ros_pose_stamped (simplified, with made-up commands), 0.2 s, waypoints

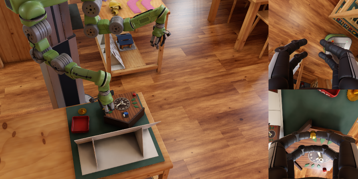R 534 -124 117, 1 4 -100, -95 30 1, 8, tips 18 -12 130, 18 12 131, -18 5 129, -18 -5 129. L 422 475 208, 0 0 -100, 0 -100 0, 29, tips 18 23 146, 18 -22 147, -18 -22 147, -18 22 147. Base. Camera 1273 -742 1277, -45 53 -72, 74 68 3
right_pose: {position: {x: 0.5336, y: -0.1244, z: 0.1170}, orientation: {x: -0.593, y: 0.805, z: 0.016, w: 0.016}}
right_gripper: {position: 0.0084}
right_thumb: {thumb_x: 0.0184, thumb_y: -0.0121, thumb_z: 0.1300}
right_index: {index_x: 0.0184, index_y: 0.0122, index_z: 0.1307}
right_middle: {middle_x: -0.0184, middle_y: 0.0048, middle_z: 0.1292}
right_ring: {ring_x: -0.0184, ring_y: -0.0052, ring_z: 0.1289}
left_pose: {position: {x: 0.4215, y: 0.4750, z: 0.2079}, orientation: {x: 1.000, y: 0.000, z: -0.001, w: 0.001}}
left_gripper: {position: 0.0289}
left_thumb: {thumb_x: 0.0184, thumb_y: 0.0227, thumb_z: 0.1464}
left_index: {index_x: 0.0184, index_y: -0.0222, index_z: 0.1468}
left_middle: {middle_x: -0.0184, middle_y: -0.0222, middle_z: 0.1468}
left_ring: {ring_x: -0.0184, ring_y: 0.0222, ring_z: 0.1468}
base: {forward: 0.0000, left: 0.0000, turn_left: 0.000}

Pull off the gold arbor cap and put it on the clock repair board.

right_pose: {position: {x: 0.5293, y: -0.1544, z: 0.1014}, orientation: {x: -0.657, y: 0.753, z: 0.018, w: 0.013}}
right_gripper: {position: 0.0000}
right_thumb: {thumb_x: 0.0184, thumb_y: 0.0015, thumb_z: 0.1205}
right_index: {index_x: 0.0184, index_y: -0.0111, index_z: 0.1143}
right_middle: {middle_x: -0.0184, middle_y: -0.0152, middle_z: 0.1136}
right_ring: {ring_x: -0.0184, ring_y: 0.0150, ring_z: 0.1136}
left_pose: {position: {x: 0.4217, y: 0.4751, z: 0.2077}, orientation: {x: 1.000, y: 0.000, z: 0.000, w: 0.000}}
left_gripper: {position: 0.0294}
left_thumb: {thumb_x: 0.0184, thumb_y: 0.0222, thumb_z: 0.1465}
left_index: {index_x: 0.0184, index_y: -0.0225, index_z: 0.1469}
left_middle: {middle_x: -0.0184, middle_y: -0.0225, middle_z: 0.1469}
left_ring: {ring_x: -0.0184, ring_y: 0.0225, ring_z: 0.1469}
base: {forward: -0.0001, left: 0.0000, turn_left: 0.000}
